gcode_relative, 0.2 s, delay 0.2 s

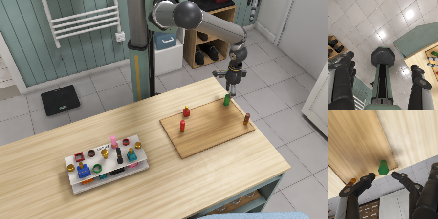R 441 -368 98, 0 0 -100, -30 95 0, 37, tips 0 -28 145, 23 103 129, 0 27 146, -23 102 129. L 484 29 315, 0 0 -100, 0 -100 0, 126, tips 0 76 145, 23 -74 147, 0 -74 147, -23 -74 147. Base. Camera 378 -1441 1122, -16 65 -75, 97 24 0

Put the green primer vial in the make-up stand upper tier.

T1 G91 G1 X0.0 Y0.8 Z-13.5 A0.0 B0.0 C0.0 S37.3
